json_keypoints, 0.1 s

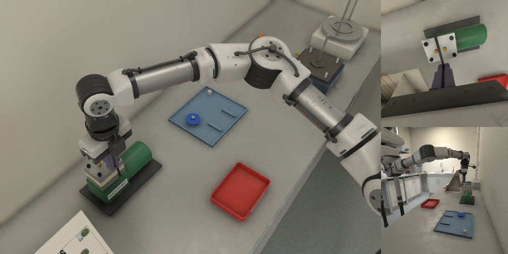R 800 219 163, 0 0 -100, -6 -100 0, 4. Base. Camera 379 533 866, 36 -55 -75, -82 -57 3
{"arm": {"points": [800.7, 219.5, 283.4, 801.0, 231.1, 163.4, 799.5, 207.6, 163.4]}, "base": [0.0, 0.0, 0.000]}

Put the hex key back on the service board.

{"arm": {"points": [794.8, 197.8, 312.4, 796.2, 207.6, 192.4, 796.6, 187.6, 192.4]}, "base": [0.1, 0.0, 0.000]}
